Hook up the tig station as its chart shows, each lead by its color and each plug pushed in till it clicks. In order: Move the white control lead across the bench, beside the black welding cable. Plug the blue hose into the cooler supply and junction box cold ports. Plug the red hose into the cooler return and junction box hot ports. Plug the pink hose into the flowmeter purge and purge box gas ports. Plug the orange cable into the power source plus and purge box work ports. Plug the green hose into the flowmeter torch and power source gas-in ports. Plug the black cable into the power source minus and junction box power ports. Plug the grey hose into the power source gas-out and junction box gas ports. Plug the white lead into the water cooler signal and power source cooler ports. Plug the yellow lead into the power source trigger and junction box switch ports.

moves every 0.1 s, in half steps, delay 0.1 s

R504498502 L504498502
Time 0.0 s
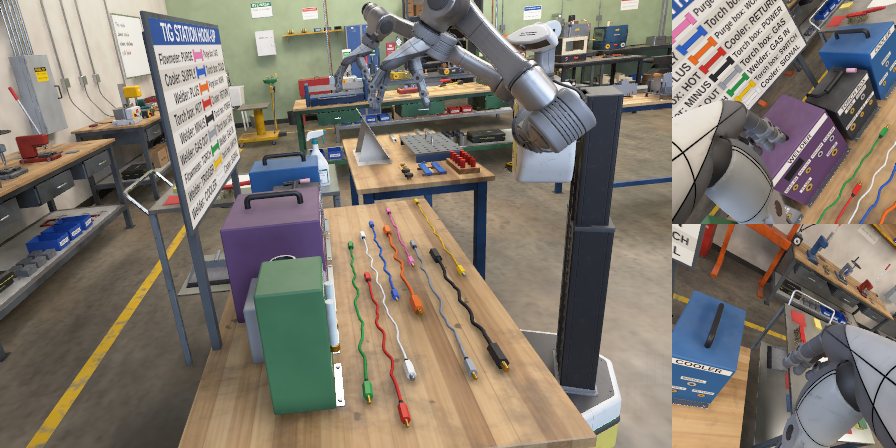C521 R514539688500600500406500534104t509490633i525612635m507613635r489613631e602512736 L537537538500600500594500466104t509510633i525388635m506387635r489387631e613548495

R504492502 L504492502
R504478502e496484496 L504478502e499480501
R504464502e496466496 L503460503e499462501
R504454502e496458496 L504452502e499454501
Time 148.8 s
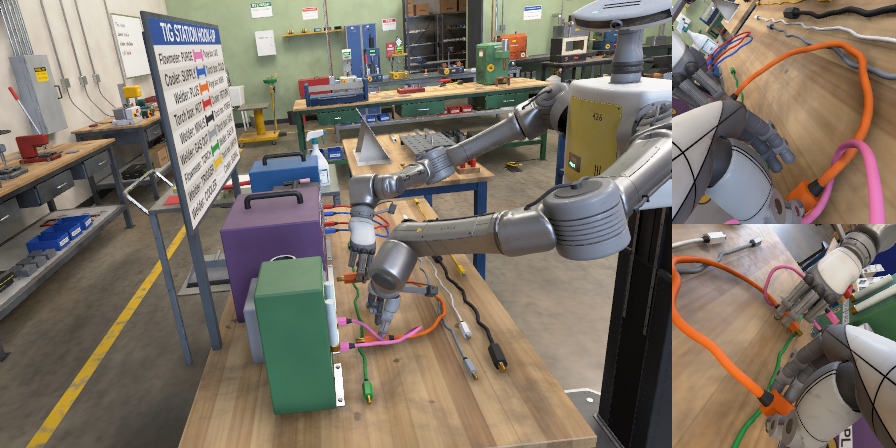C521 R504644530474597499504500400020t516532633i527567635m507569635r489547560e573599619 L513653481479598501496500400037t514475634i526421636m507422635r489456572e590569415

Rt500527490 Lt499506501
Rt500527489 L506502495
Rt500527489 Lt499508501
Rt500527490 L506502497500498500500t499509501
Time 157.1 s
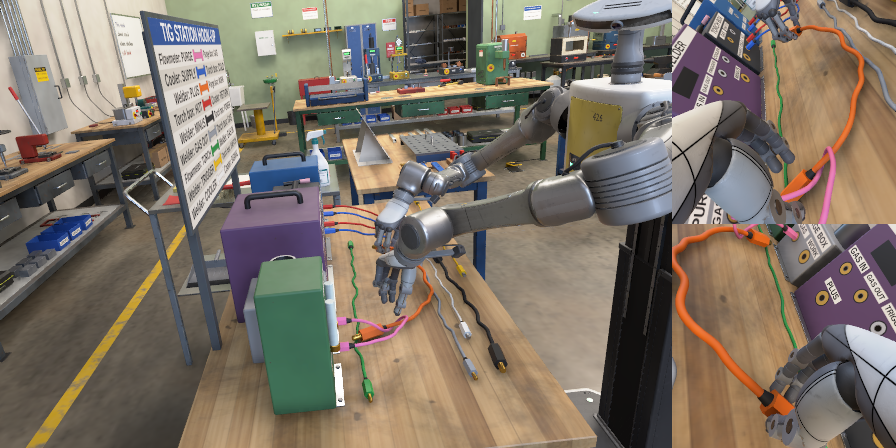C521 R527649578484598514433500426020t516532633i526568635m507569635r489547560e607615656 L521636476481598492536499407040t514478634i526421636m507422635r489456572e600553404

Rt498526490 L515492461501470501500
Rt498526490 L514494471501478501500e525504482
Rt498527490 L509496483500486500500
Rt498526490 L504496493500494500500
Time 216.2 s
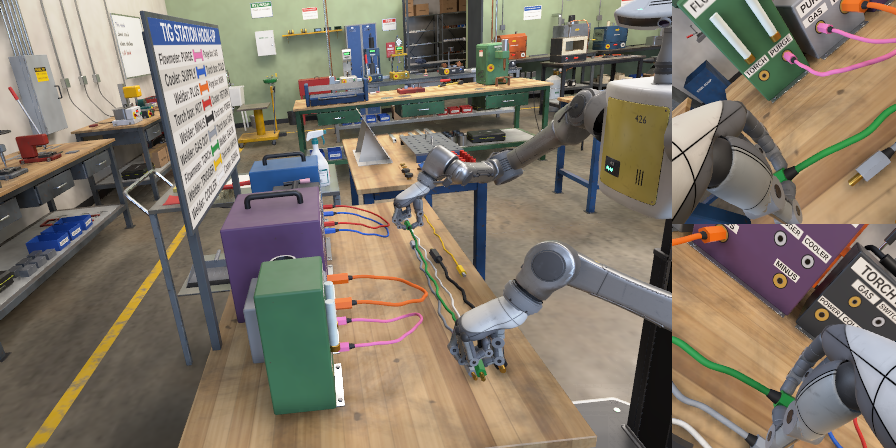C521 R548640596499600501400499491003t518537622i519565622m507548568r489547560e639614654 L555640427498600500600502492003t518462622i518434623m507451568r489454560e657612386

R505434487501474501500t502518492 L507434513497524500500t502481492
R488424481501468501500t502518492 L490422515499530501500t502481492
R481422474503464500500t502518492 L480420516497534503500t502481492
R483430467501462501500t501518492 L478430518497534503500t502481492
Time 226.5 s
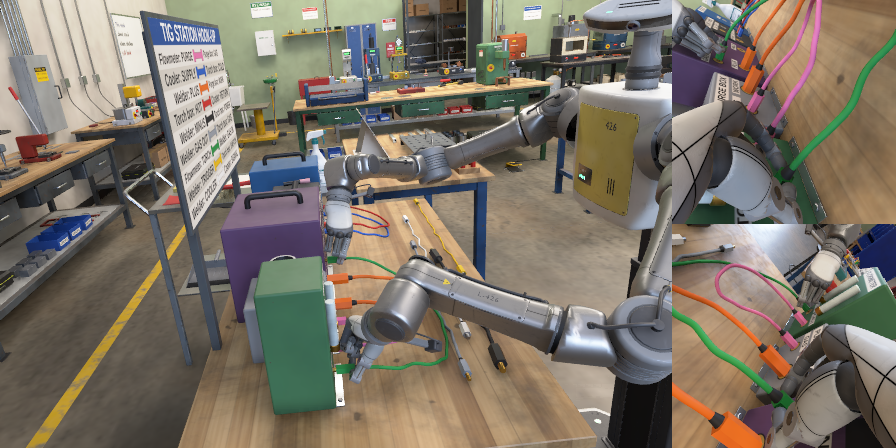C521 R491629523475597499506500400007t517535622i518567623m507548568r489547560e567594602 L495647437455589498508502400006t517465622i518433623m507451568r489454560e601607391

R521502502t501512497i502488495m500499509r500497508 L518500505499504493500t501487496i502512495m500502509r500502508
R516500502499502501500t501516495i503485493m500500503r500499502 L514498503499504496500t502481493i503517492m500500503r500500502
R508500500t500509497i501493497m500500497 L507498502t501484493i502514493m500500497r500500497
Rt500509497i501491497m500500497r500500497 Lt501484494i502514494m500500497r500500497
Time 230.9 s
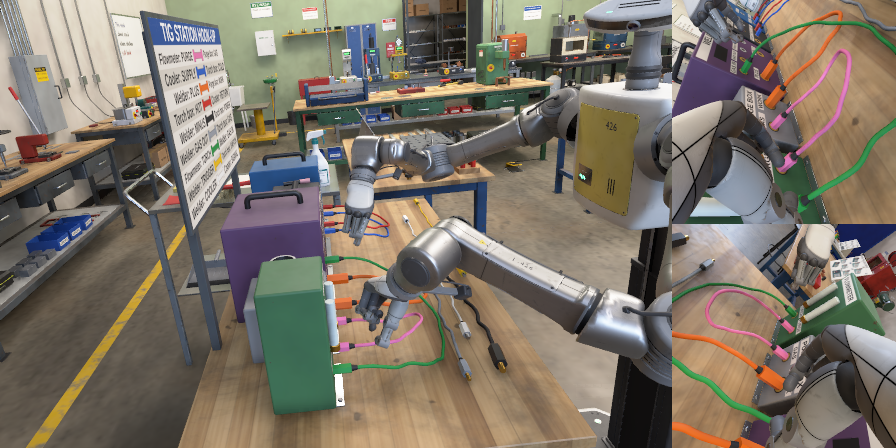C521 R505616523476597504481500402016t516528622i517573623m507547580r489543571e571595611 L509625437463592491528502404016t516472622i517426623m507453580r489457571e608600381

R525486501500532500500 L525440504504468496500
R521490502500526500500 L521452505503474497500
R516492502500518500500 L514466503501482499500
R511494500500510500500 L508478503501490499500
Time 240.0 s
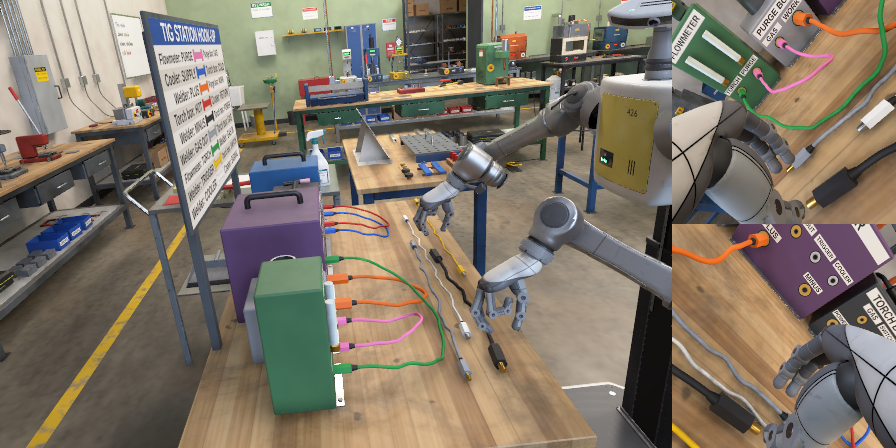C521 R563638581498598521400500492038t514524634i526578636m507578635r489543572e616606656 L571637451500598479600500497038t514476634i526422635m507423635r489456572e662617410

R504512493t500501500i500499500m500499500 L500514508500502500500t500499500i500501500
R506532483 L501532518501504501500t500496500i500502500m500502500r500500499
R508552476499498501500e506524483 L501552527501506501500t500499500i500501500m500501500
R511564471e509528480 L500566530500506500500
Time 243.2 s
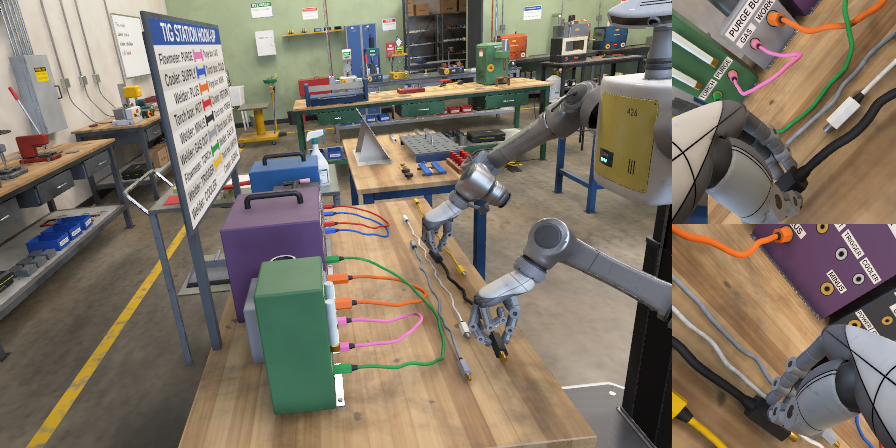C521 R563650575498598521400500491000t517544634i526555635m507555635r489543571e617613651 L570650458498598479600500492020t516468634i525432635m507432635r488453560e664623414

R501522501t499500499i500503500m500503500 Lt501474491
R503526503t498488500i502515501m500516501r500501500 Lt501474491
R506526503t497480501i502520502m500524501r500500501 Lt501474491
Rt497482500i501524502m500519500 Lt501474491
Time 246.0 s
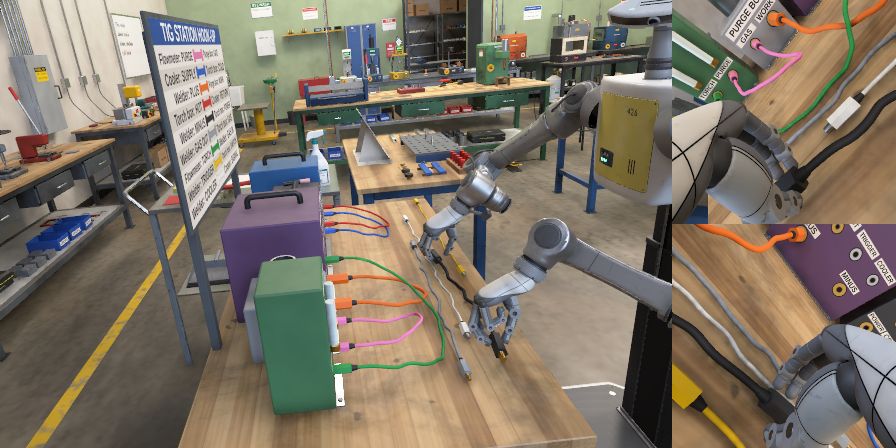C521 R564655574497598521401500485033t514525634i525575635m507574635r489543572e619614651 L570650458498598479600500492020t516468634i526432635m507432635r488453560e664623414

R497504500t501504500i500501500m500496500 Lt499474491
R499502501m500495500 Lt499474491
R499502501t500499500m500496500 Lt499474490
Rt500507499i500497500m500497499r500500498 Lt499474490
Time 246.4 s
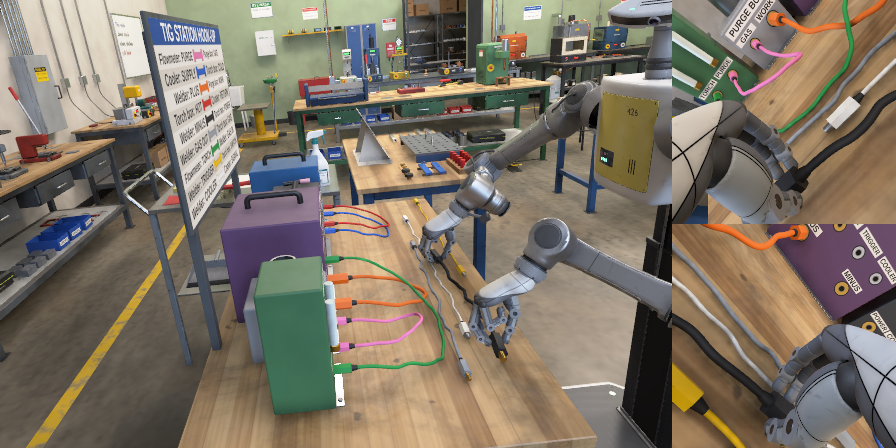C521 R563656574497598521401500485025t515529634i525572635m507569635r489543572e619615651 L570650458498598479600500492020t516468634i526432635m507432635r488453560e664623415

Rr500500497 Lt499474490
R501498501 Lt499474490
R501494501t501508499i500497500m500497499r500500498 Lt499474490
R501480501t501508498 Lt499474490
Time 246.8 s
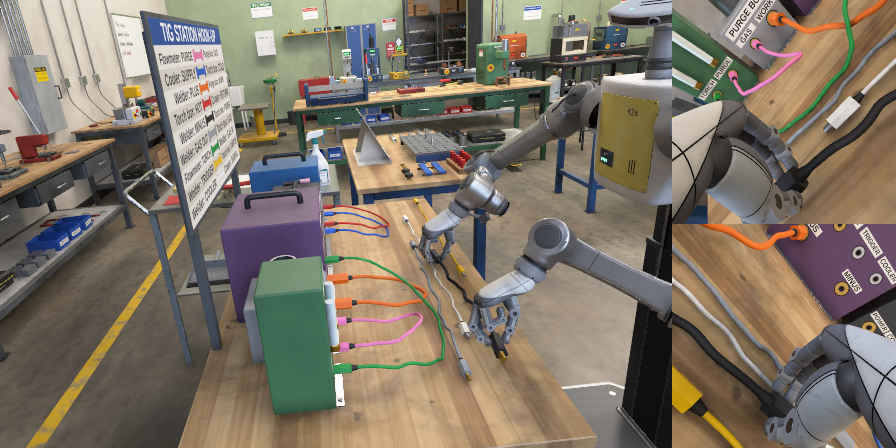C521 R562656574497598521401500485023t515530634i525571635m507568635r489544569e619614651 L570650458498598479600500492019t516468634i526432635m507432635r488453560e664623415

R501466501t501508498i500496499m500496499 Lt499474490
R503466500m500496499r500501499 Lt499474491
R501472501t500503499i500498499 Lt499474491
R501484501t500503500i500498500m500498500r500500499 Lt499474490
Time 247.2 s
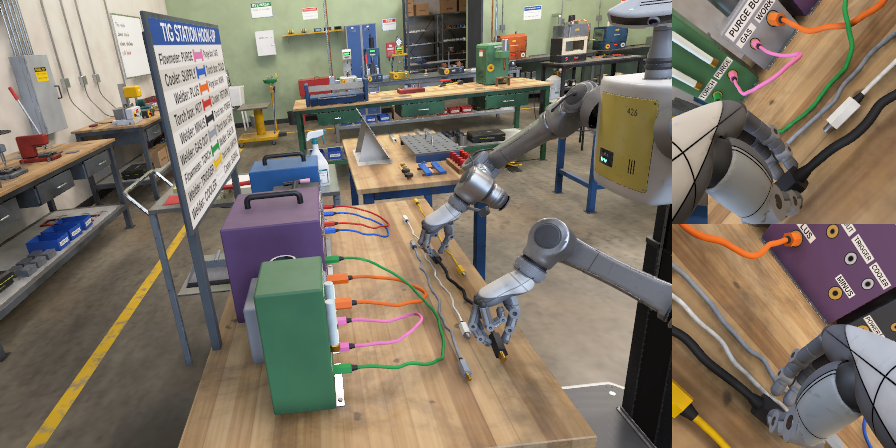C521 R562651574497598521401500485011t517538633i525567634m507564634r489544568e617612651 L570650458498598479600500492020t516468634i526432635m507432635r488453560e664623414

Rt499496502i500500501m500500501r500499504 Lt499474490
Rt499498502i500499501m500498501 Lt499474490
Rt500501501i500497501m500497501 Lt499474490
Rt501504500i500496500m500496500 Lt499474490
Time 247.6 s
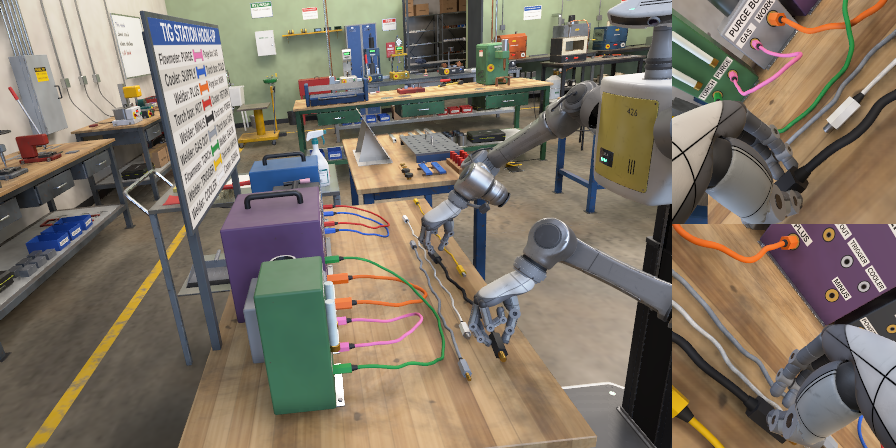C521 R562649574497598521401500485011t516537634i525566635m507562635r489543571e617612651 L570650458498598479600500492019t516468634i526432635m507432635r488453560e664623414

Rt501504500i500495500m500495500 Lt499474490
Rt501504500i500495500m500495500 Lt499474490
Ri500495500m500496500 Lt499474490
R501500501t501504500i500494500 Lt499474490
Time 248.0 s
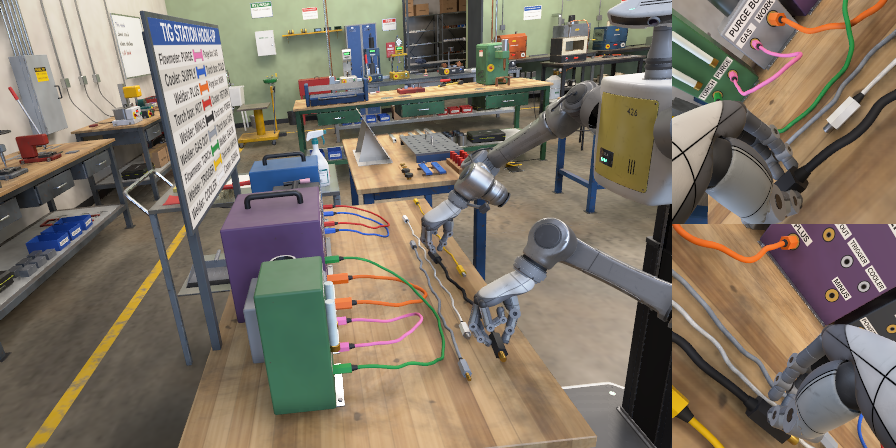C521 R562649574497598521401500485001t517541634i525560636m507557635r489543571e617612651 L570650458498598479600500492019t516468634i526432635m507432635r488453560e664623414

R501504501 Lt499474490
R503512500t501507497i499496498m500496498r500500499 Lt499474490
R504520502t502518493i498491496m499491496r500500497 Lt499474490
R504522502t501516494i498493497m499493496 Lt499474490
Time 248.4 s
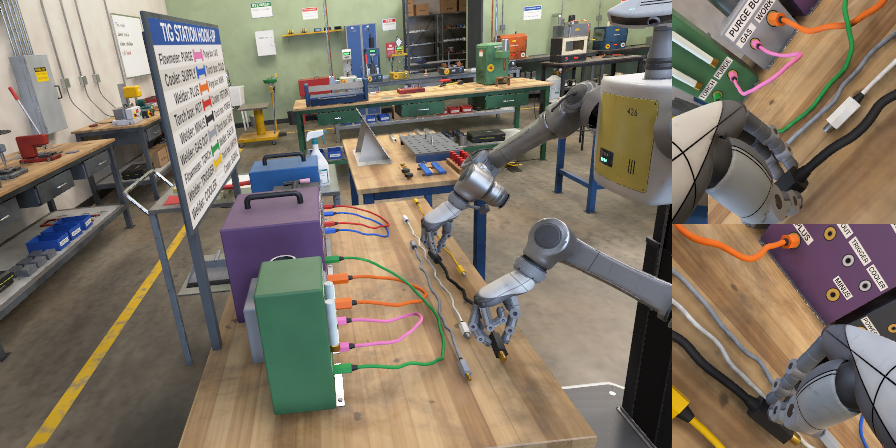C521 R562651574497598521401500485000t518545634i525555635m507554635r489543571e618613651 L570650458498598479600500492019t516468634i526432635m507432635r488453560e664623415

R504526502t499501498i500505500m500506499r500500499 Lt499474490
R506530503t497484500i501518501m501521501r500500502 Lt499474490
Rt496477501i502521502m501525502r500500503 Lt499474490
Rt497480501i502523502m500518501 Lt499474490
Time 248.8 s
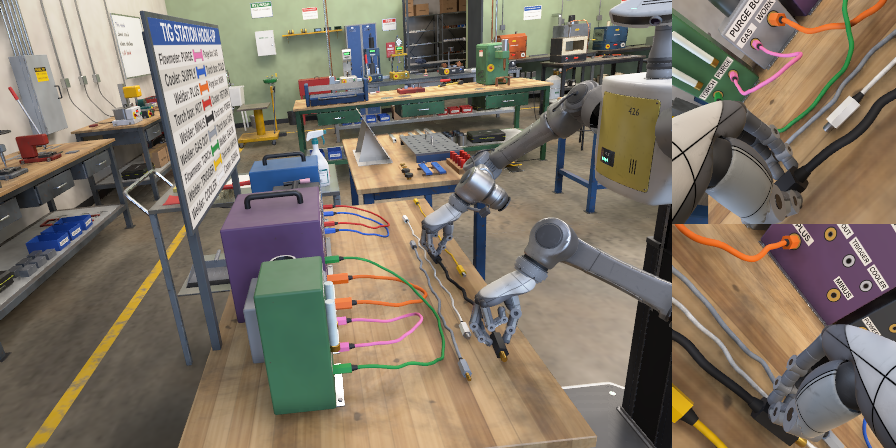C521 R562652573496598520401499485000t517542633i524555633m507561634r489543569e618614651 L571650458498598479600501492019t516468634i526432635m507432635r488453560e664623415

R503522506t498491500i502530504 Lt499474490
R503518506i502532505 Lt499474490
R501506504i500516502 Lt499474490
R503480503i500497500 Lt498474490
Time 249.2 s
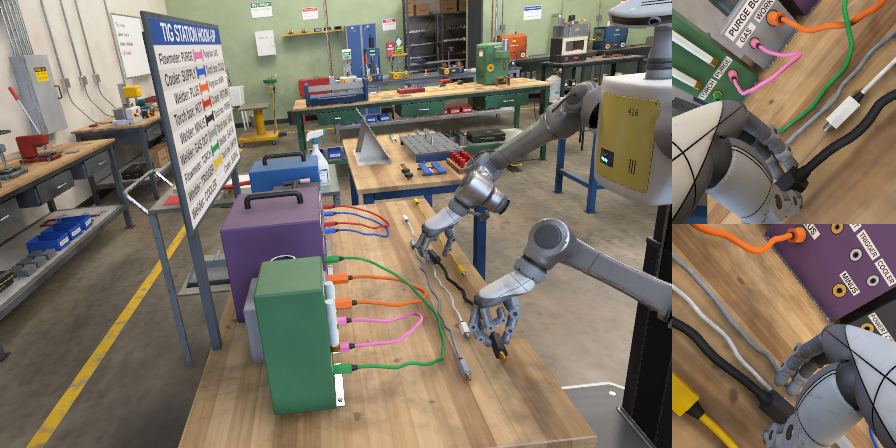C521 R562655574497598521401500485044t514523634i526588635m507579635r489543572e619615651 L570650458498598479600500492019t516468634i526432635m507432635r488453560e664623415

R504460504i500491500 Lt498474490
R502446511t500501500i500499500m500499500 Lt498474490
R499436523i500499500e485464519 Lt498474490
R496438528i500496500 Lt498474490
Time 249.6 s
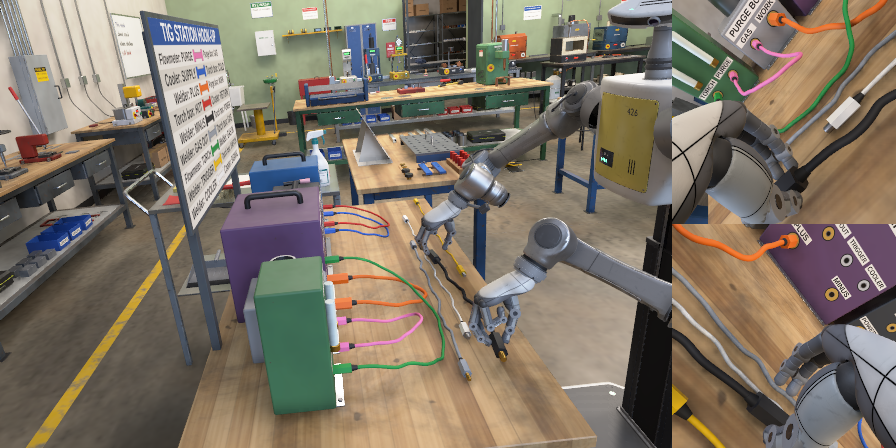C521 R562648575497598521401500485041t514523634i526582635m507579635r489543572e618612652 L570650458498598479600500492019t516468634i526432635m507432635r488453560e664623414

R496448525i500495500 Lt498474490
R499468517i500501500 Lt498474490
R503486509500500500500t500506500i500499500m500497500r500500499 Lt498474490
R503496503t500499500i500499500m500500501r499500500 Lt498474490
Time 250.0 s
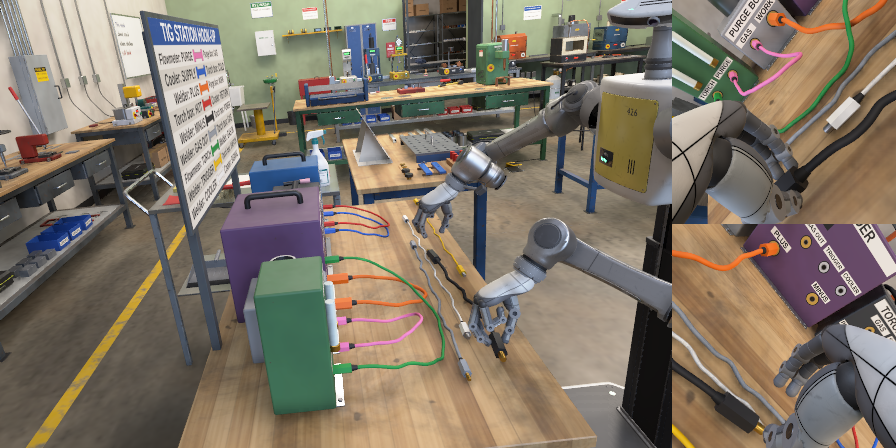C521 R561637580497598521401500485039t514524634i526581635m507578635r489543572e616606656 L570650458498598479600500492019t516468634i526432635m507432635r488453560e664623414

Rt500503500i500497500m500499500r500500499 Lt498475490
Rt500497500m500501500r500500501 Lt498475490
R503506497t500499500i500498500 Lt498474491
R503520492500498500500 Lt498474491
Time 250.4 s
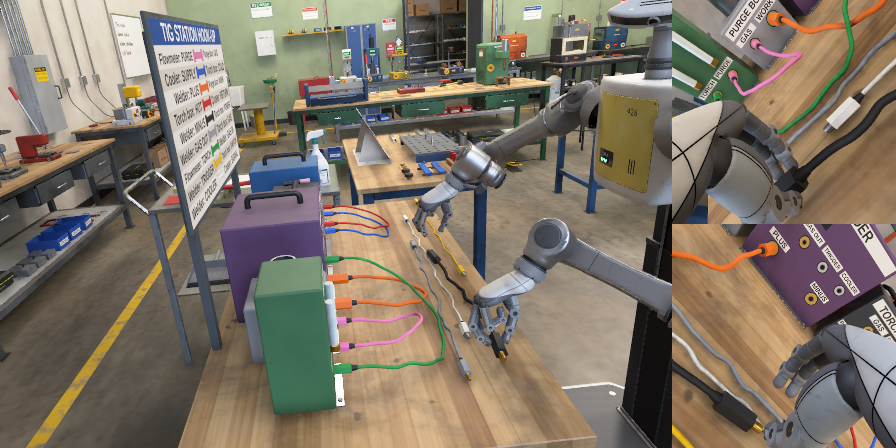C521 R562637580497598521401500485036t514525634i526578635m507577635r489543571e616606656 L570650458498598479600500492020t516468633i526432635m507432635r488453560e664623414

R506540483 Lt498474491
R508558476r500500499 Lt498474490
R506564475499498501500 Lt498474490
R505556485e512522489 Lt498474490
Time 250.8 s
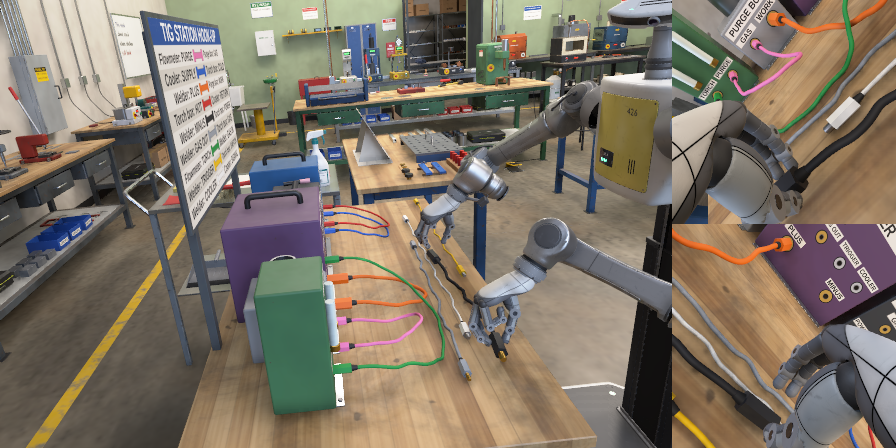C521 R562649575497598521401500484036t514524634i526577635m507577635r489543571e618612652 L570650458498598479600500492020t516468634i526432635m507432635r488453560e664623414

R503542494t500502500i500497500m500497500e507512496 Lt498474491
R501526499t501504500i500496500m500495500 Lt498474491
R500516500i500496500m500495500 Lt498474491
R499506501t501504500i500501500m500495500 Lt498474490
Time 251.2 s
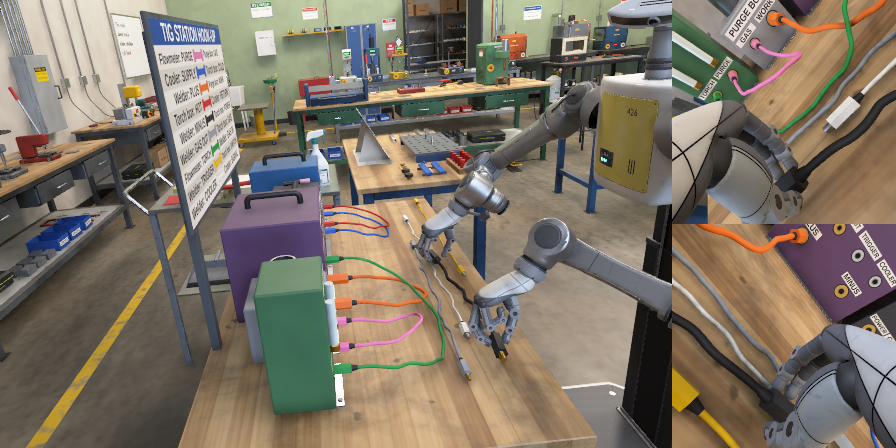C521 R562656574496598520401500483029t515528634i526573635m507573635r489543571e620615651 L570650458498598479600500492020t516468634i526432635m507432635r488453560e664623414

R499502501t501503500i500501500m500495500 Lt498474490
R499502501t501503500m500495500 Lt498474490
R499500501t501503501m499500500 Lt498474490
R499500501t500507499i500498500m500496499 Lt498474491
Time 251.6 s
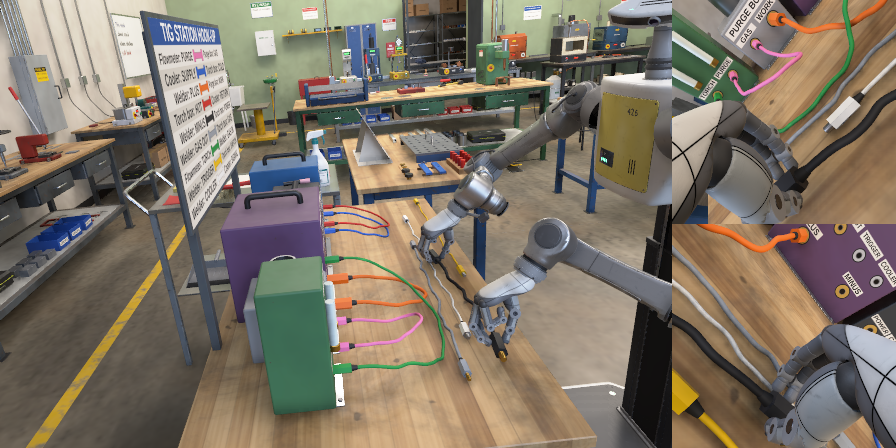C521 R562656574496598520401500483025t515530634i525572635m507569636r489543571e619615651 L570650458498598479600500492020t516468634i526432635m507432635r488453560e664623415

Rt501508498i500497500r500500498 Lt498475491i498513495
R501498501t501508498i500497500m500494499 Lt498474490
R501490501t501507498m500495498r500501497 Lt498474490
R501474501t501507498i500497499 Lt498474491
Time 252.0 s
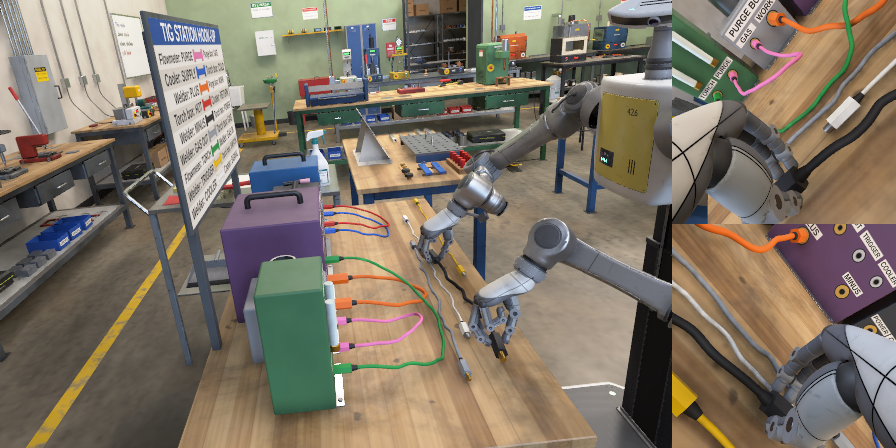C521 R561656574496598520401500483022t515531634i526571635m507568636r489543569e619614651 L570650458498598479600500492019t516468634i526432635m507432635r488453560e664623415

R501464501t500507498m500496498 Lt498474491
R503466500t500506499i499498500m500496499 Lt498474491
R501476501t500506499i499498500r500500499 Lt498474490
R501488501t500507499m499494498 Lt498474490
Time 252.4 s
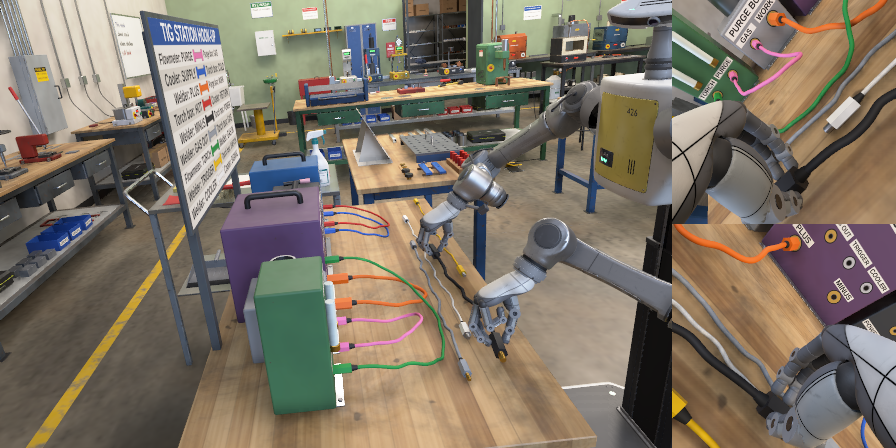C521 R561650574496598520401500483016t516535633i525568635m507567636r489544567e618612651 L570650458498598479600500492020t516468634i526433635m507432635r488453560e664623414

Rt500509498i500496499m499492497r500500499 Lt498474490
Rt500510497m499491497r500500499 Lt498474490
Rt501512496i500495499m500490496r500500498 Lt498474490
Rt501513496 Lt498474491
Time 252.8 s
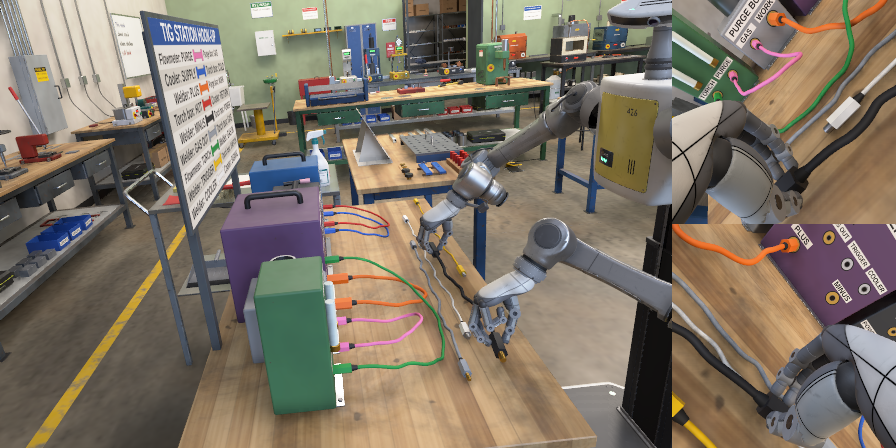C521 R561649574496598520401500483015t516536634i525567635m507567636r489544566e617612651 L570650458498598479600500492019t516468634i526433635m507432635r488453560e664623414

R501504501t501514496i499495499m500489495 Lt498474491
R501512501t501515496i499494499m499488495r500501499 Lt498474490
R504520502t501516495i499494498 Lt498474490
R504522502t500509497i500497499m499493497 Lt498474490
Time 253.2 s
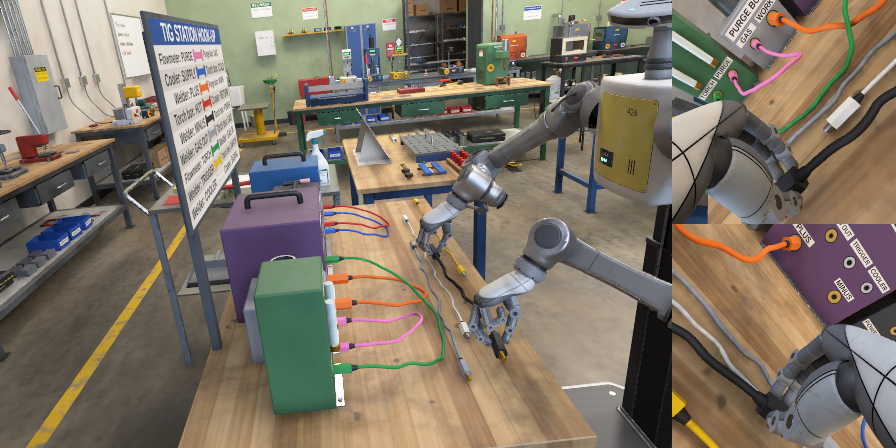C521 R561652574497598520401500483014t516536634i525566635m507567637r489545564e618613651 L570650458498598479600500492020t516468634i526433635m507432635r488453560e664623414

R501518501t500501500i500500499m500499500r500499501 Lt498474490
R501512501t500499500i500501500m501501500 Lt498474491
R503508500 Lt498474491
Rt500498500i500502500m500503500 Lt498474491
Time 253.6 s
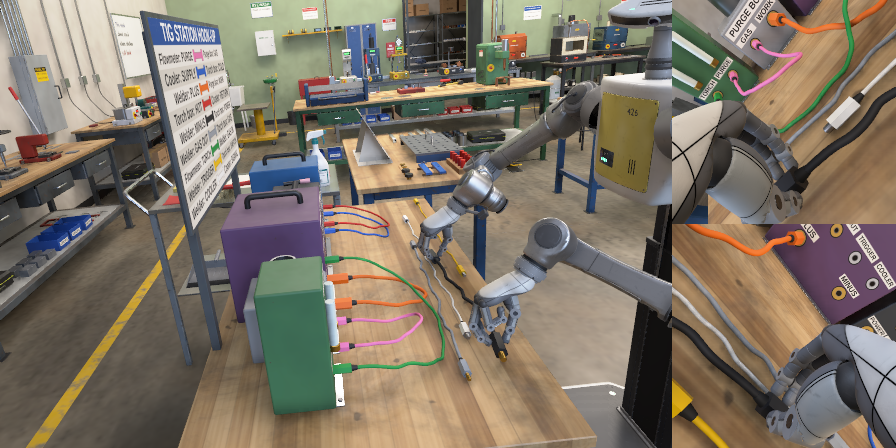C521 R561655574496598520401500484016t516535634i525568635m508567637r489544565e619615651 L570650458498598479600500492020t516468634i526433635m507432635r488453560e664623415

Rt500498500m500502500 Lt498474490
R503500500t499496500i500505500m500505500 Lt498474490i498512496
R503494500t498491500i500510501m500509500r500500503 Lt498474490
R503482503t498489500i500511501m500509499r500499504e491486503 Lt498474490
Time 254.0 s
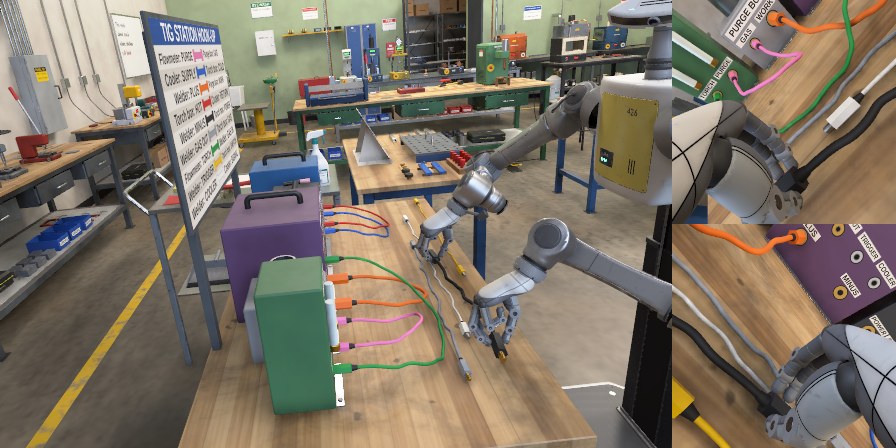C521 R561655574496598520401500483028t515530634i525574635m507573636r489544566e619615651 L570650458498598479600500492019t516468634i526433635m507432635r488453560e664623415

R501464507t499493500i500506500m499506499r500499504 Lt498474491
R500448511t500499500i500499500m499499499r500500503 Lt498474491
R499436523t500501500i500498500m500499500r500500502 Lt498474491
R498436527 Lt498474490
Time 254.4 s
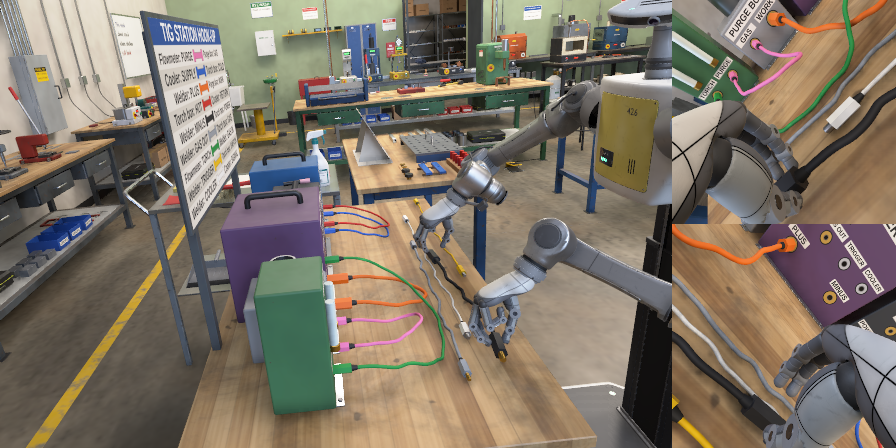C521 R561645576496598520401500483037t514524634i525578635m507577635r489544571e617609654 L570650458498598479600500492020t516468634i526433635m507432635r488453560e664623415

R498448524 Lt498474490
R499468517 Lt498474490
R501486510 Lt498474491
Lt498474491
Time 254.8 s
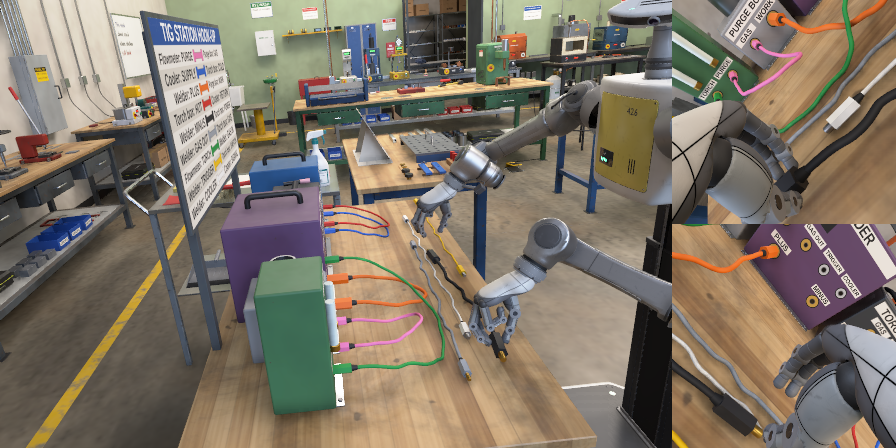C521 R560637580496598520401500483037t514524634i525578635m507577636r489543571e617605657 L570650458498598479600500492019t516468634i526433635m507432635r488453560e664623415

Lt498474491
Lt498474490
R503506497t500501500m500499500 Lt498474490
R505520490503502500500t500506499i500497500m500496499r500500499 Lt498474490
R509540483t500501500i500499500m499500500r500500501e498520480 Lt498474490
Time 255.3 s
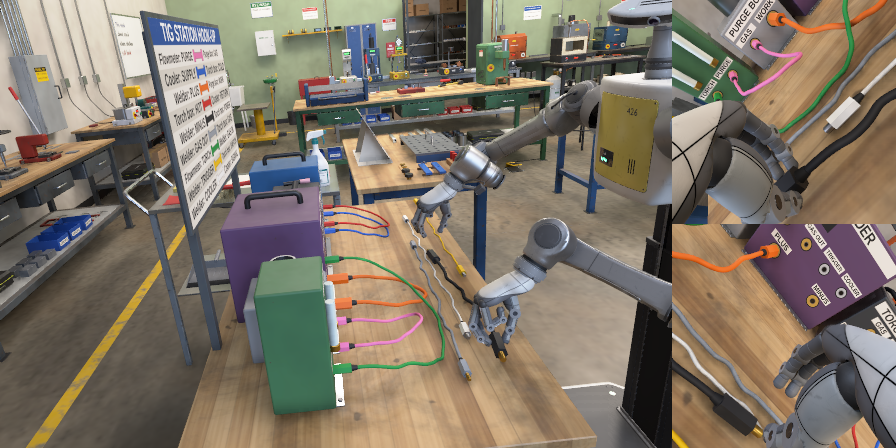C521 R561639579497598521401500484034t515526634i525577635m507576635r489543571e616607655 L570650458498598479600500492019t516468634i526433635m507432635r488453560e664623415

R511560476500504500500t500499500m500501500r500500501e504530477 Lt498474491
R511564476 Lt498474491
R508556485 Lt498474491
R504540493t500502500i500497500m500497500 Lt498474490
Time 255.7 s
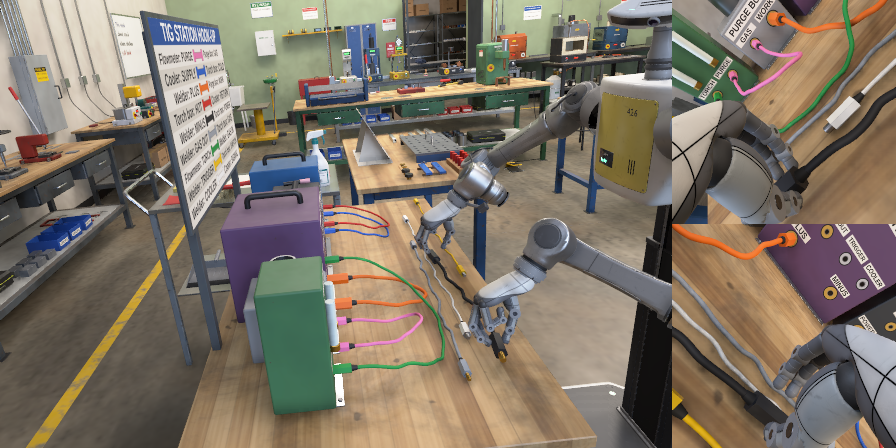C521 R562651575497598521401500486035t514525634i525577635m507577635r489543572e617612652 L570650458498598479600500492020t516468634i526433635m507432635r488453560e664623414

R503528500t501504500i500495500m500495500 Lt498474490
R500516500m500495500 Lt498474490
R497506500t500503500i500501500m500495500 Lt498474491
R497502500t500503500i500502500m500495500 Lt498474491
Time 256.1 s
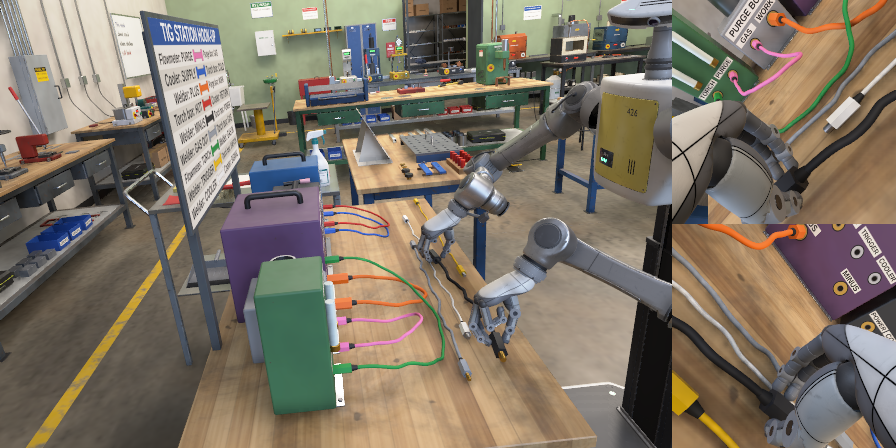C521 R562656574497598521401500486026t515529634i525572635m507571635r489543572e619615651 L570650458498598479600500492019t516468634i526433635m507432635r488453560e664623414

R499502501m500495500 Lt498474491
R499500501i501501500m500498499 Lt498474490
Rt500507499i500498500m500496498r500500498 Lt498474490
Rt500507498r500500497 Lt498474490
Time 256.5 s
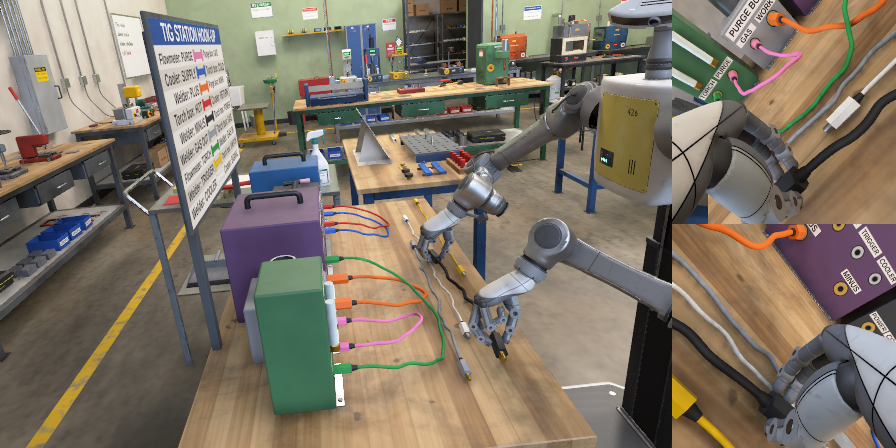C521 R561656574497598521401500486024t515530634i525571634m507568635r489543571e619615650 L570650458498598479600500492020t516468634i526433635m507432635r488453560e664623415

R501498501t500507498i500498500 Lt498474490
R501490501t500506499r500501498 Lt498474491
R501474501t500506499 Lt498474491
R501464501t500505499 Lt498474491
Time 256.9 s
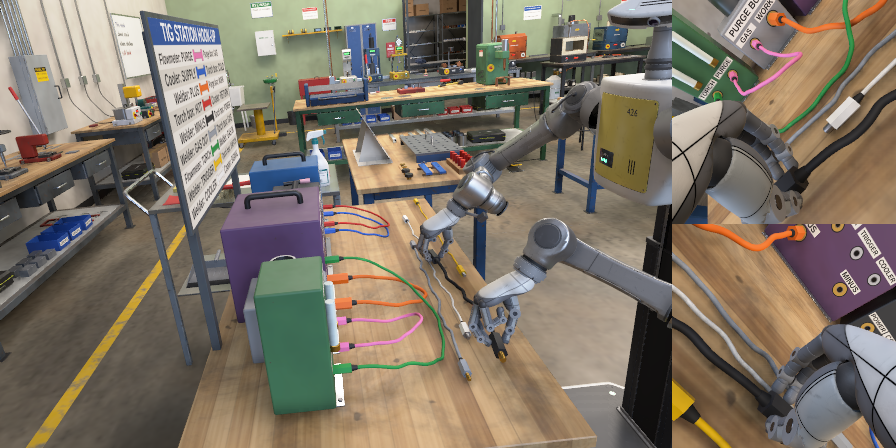C521 R561655574497598521401500486019t516533633i525570635m507567635r489544568e619615650 L570650458498598479600500492020t516468634i526433635m507432635r488453560e664623414

R503466500t500505499i500498500m499496499r500500499 Lt498474490
R503476500t500506499i500498500 Lt498474490
R501488501t500507498i500497499m500495498r500500499e492490497 Lt498474490
Rt500508498i500496499m500493498r500500499e493492498 Lt498474490
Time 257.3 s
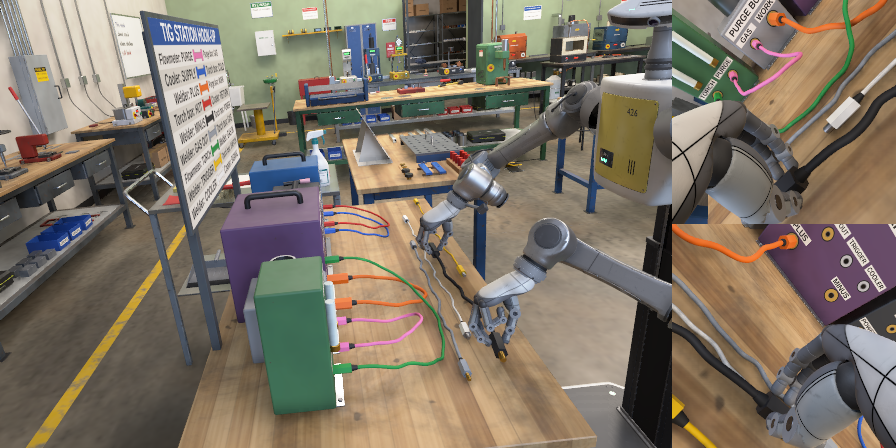C521 R561649574497598521401500486016t516535633i525568635m507567635r489544567e617612650 L570650458498598479600500492019t516468634i526433635m507432635r488453560e664623414

Rt500509497m500492497r500500498 Lt498474491
Rt500510497 Lt498474491
Rt500512497i499496499m499491496 Lt498474491
Rt500512497m499490496r500501499 Lt498474490
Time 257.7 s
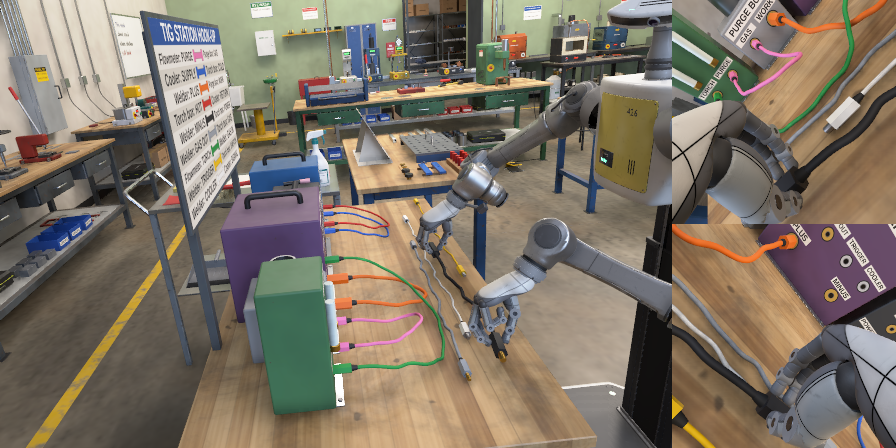C521 R561649574497598521401500486015t516536633i525567634m507567636r489544565e617612651 L570650458498598479600500492020t516468634i526433635m507432635r488453560e664623414

R501504501t501514496i499495499m499489495 Lt498474490
R501512501t501515496i499494499m500488495r500501499 Lt498474490
R503520500t501516495m500487494r500500499 Lt498474491
R504522502t500509497i500497499m500492497 Lt498474491
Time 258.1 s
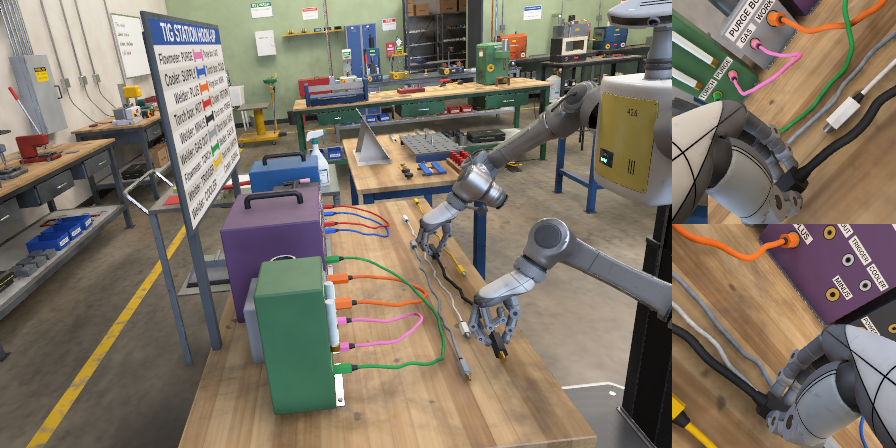C521 R561652574497598521401500486014t516537634i525566635m507567636r489545564e617613650 L570650458498598479600500492019t516468634i526433635m507432635r488453560e664623414

R503520503t500501500i500500499m499499500r500500501 Lt498474491
R501512501t500499500i500501500m499500500r500500501 Lt498474490
R503510500i500502500m500504501 Lt498474490
Rt500498500i500502500m500503500 Lt498474490
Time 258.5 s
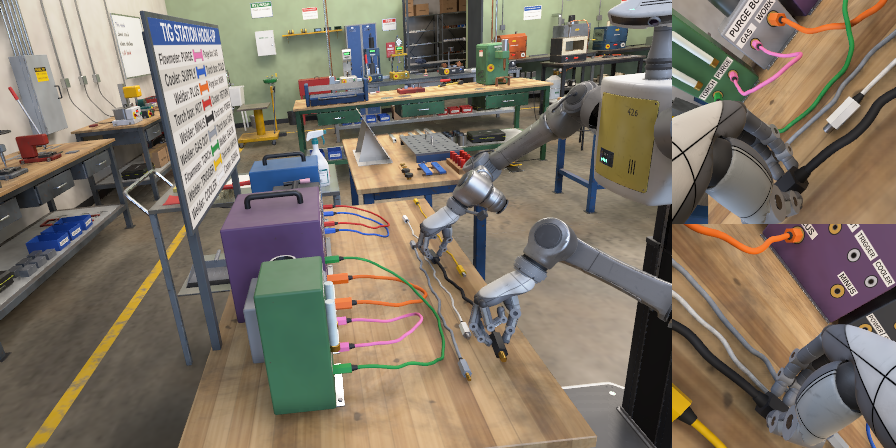C521 R561655574497598521401500486016t516535634i525568635m507567636r489545565e618614650 L570650458498598479600500492020t516468634i526433635m507432635r488453560e664623414

Rt500498500i500502500m500502500 Lt498474490
R503498503t499496500i500505501m500505500 Lt498474491
R503492503t498490500i500510501m500509500r500499503 Lt498474491
R503482503t498489500i500511500m500509499r500499505 Lt498474491
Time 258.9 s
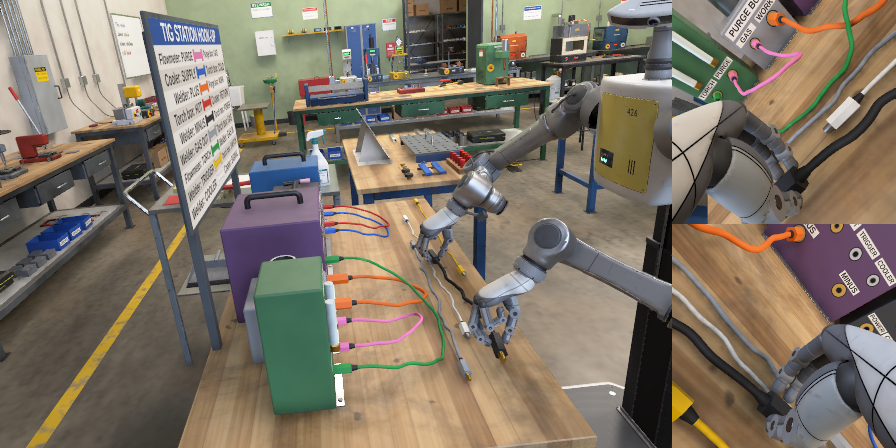C521 R561655574497598521401500486024t515531634i525572635m507572636r489545565e619615650 L570650458498598479600500492020t516468634i526433635m507432635r488453560e664623415

R501464504t499493500i500506500r500499505 Lt498474490
R500448511t500500501i501499500m500500499e486472508 Lt498474490
R499436523t500501500m500499500r500499502e485464517 Lt498474490
R498436527i500498500e489466521 Lt498474490
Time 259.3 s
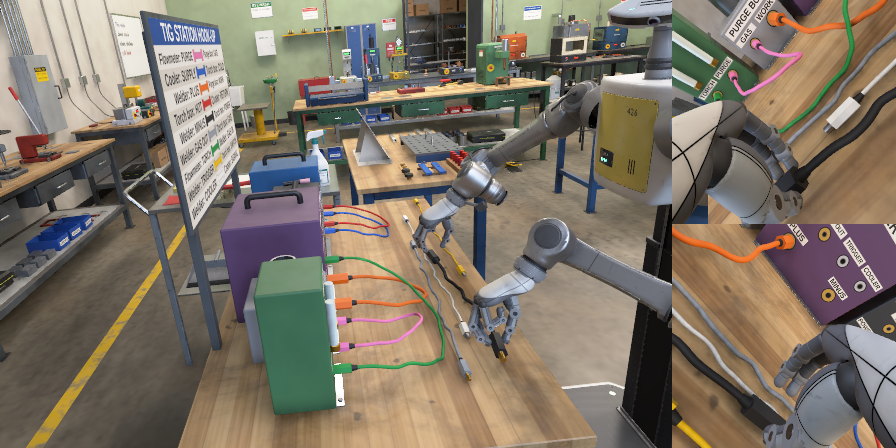C521 R561645577497598521401500486037t514524634i526578635m507578635r489544571e616609653 L570650458498598479600500492019t516468634i526433635m507432635r488453560e664623415

R498448524r500500501e492472518 Lt498474491
R499468517 Lt498474491
R503486509 Lt498474491
Lt498474490
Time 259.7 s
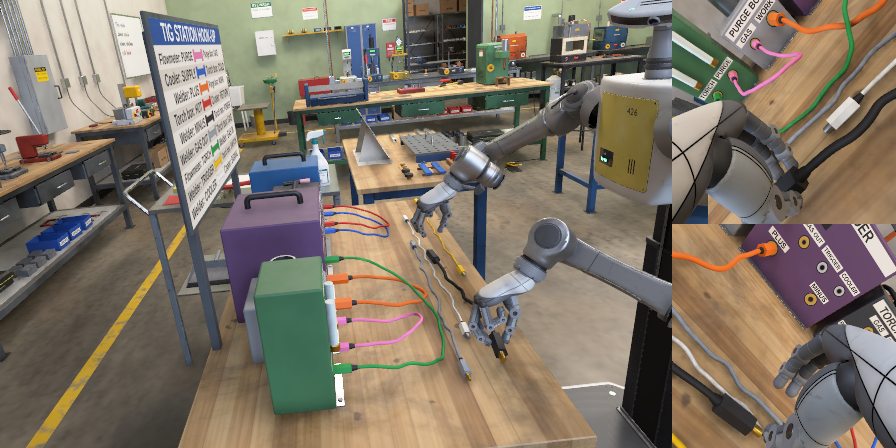C521 R560637580497598521401500486037t514524634i525577635m507577635r489543571e616605656 L570650458498598479600500492020t516468634i526433635m507432635r488453560e664623415

R501498501 Lt498474490
Lt498474490
R503506497 Lt498474490
R506520492t500507499i500497500m500496499r500500499 Lt498474491
R508540485t500501500i500501500m500499500r500500499 Lt498474491
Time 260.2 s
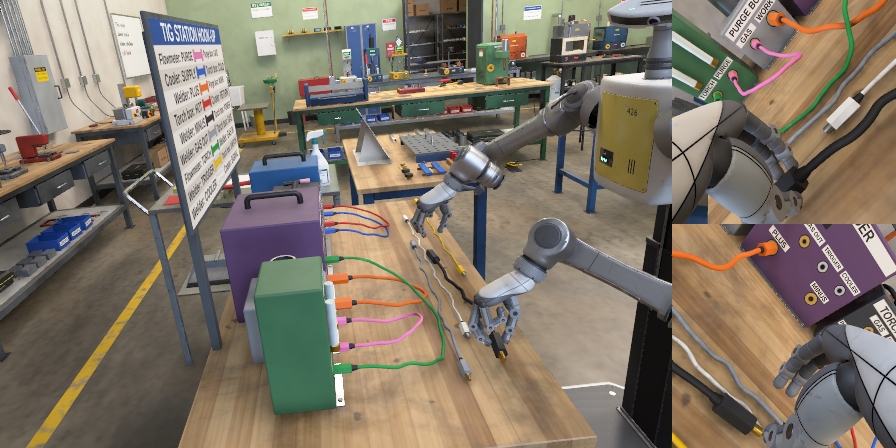C521 R561639579497598521401500486035t515526634i525577635m507576635r489544571e616607655 L570650458498598479600500492019t516468634i526433635m507432635r488453560e664623415

R509560475499502501500t500507499i500497499m500496499r500500499 Lt498474491
R509564475t499497501i500501501m500502501r500500501 Lt498474490
R508556485i500501501r500500501 Lt498474490
R506542495t500499501i500499501m500498501e507514493 Lt498474490
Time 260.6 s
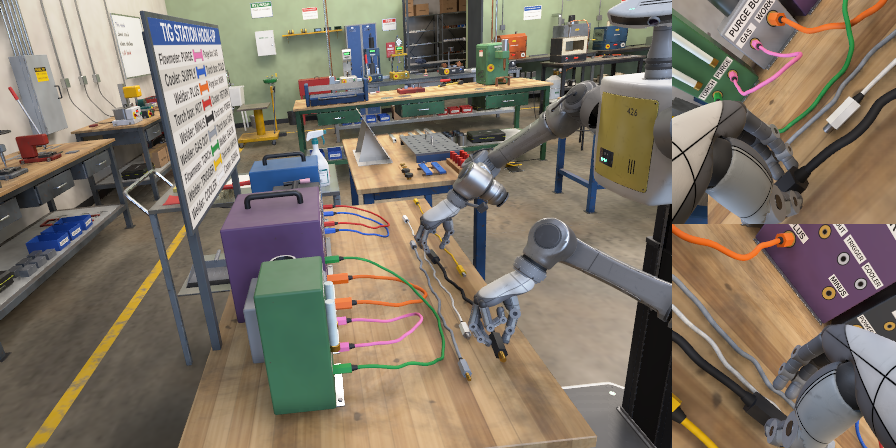C521 R562652574497598521401500487034t515526634i525577636m507576635r489543571e619614651 L570650458498598479600500492020t516468634i526433635m507432635r488453560e664623415

R501526499t501505500i500495500m500495500 Lt498474491
R500516500i500493500m500494500 Lt498474491
R497506500t501505500i500496500m500494500 Lt498474491
R497502500t501504500i500500499m500494499 Lt498474490
